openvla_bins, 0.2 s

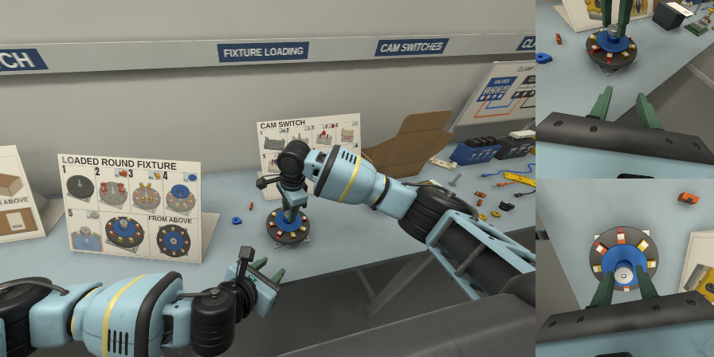R 66 109 626, 0 77 64, -34 -60 72, 38. L 11 227 504, 47 0 88, 82 37 -44, 42. Base. Head -12 40. Camera 574, 0 -77 -64

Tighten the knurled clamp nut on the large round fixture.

128 128 128 128 73 82 106 128 128 128 128 128 128 98 128 128 128 128 128
